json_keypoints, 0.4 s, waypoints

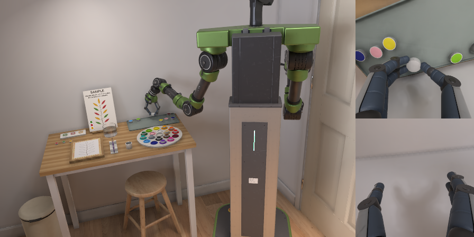R 619 -221 1156, 99 0 -13, 13 0 99, 126, tips 0 -75 146, 12 74 147, -12 74 147. L 417 705 859, 3 2 -100, -7 100 2, 22, tips 0 20 145, 12 -19 146, -12 -20 147. Base. Camera -1658 30 1746, 89 21 -40, 20 -98 -7
{"right": {"points": [499.6, -220.4, 1170.9, 609.5, -220.6, 1083.4, 627.8, -220.9, 1228.3], "thumb": [0.0, -75.0, 145.5], "index": [11.5, 73.7, 146.7], "middle": [-11.5, 73.7, 146.7]}, "left": {"points": [413.5, 702.9, 979.4, 416.1, 726.0, 859.8, 418.9, 684.3, 859.1], "thumb": [0.0, 19.5, 144.8], "index": [11.5, -19.0, 146.1], "middle": [-11.5, -19.9, 146.8]}, "base": [0.0, 0.0, 0.000]}

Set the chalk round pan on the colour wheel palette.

{"right": {"points": [498.9, -220.6, 1170.6, 609.2, -220.6, 1083.6, 626.8, -220.7, 1228.7], "thumb": [0.0, -74.8, 145.6], "index": [11.5, 73.6, 146.8], "middle": [-11.5, 73.6, 146.8]}, "left": {"points": [311.3, 652.6, 981.8, 314.0, 667.8, 862.1, 315.8, 641.2, 861.7], "thumb": [0.0, 9.0, 141.3], "index": [11.5, -11.5, 143.6], "middle": [-11.5, -9.4, 143.3]}, "base": [0.0, -0.1, -0.001]}
